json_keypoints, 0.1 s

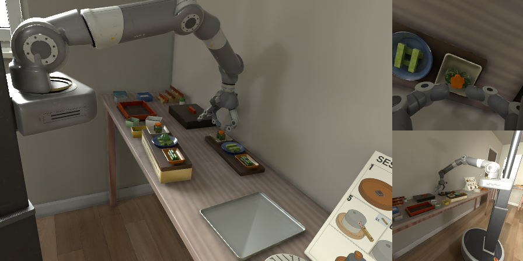R 760 -54 78, 0 0 -100, 4 100 0, 24, tips 0 -25 158, 30 118 163, 0 22 160, -30 118 162. Base. Camera -198 -781 580, 67 62 -40, 70 -70 9
{"arm": {"points": [760.1, -54.2, 198.4, 759.3, -75.7, 78.4, 760.9, -32.0, 78.5], "thumb": [0.0, -25.0, 157.9], "index": [30.3, 118.4, 162.6], "middle": [0.0, 22.1, 160.0], "ring": [-30.3, 118.4, 161.9]}, "base": [0.0, 0.0, 0.000]}

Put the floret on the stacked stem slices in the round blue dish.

{"arm": {"points": [761.2, -55.2, 213.3, 760.4, -77.3, 93.2, 762.0, -32.3, 93.4], "thumb": [0.0, -25.4, 158.0], "index": [30.3, 123.4, 157.6], "middle": [0.0, 22.2, 159.9], "ring": [-30.3, 124.4, 157.9]}}
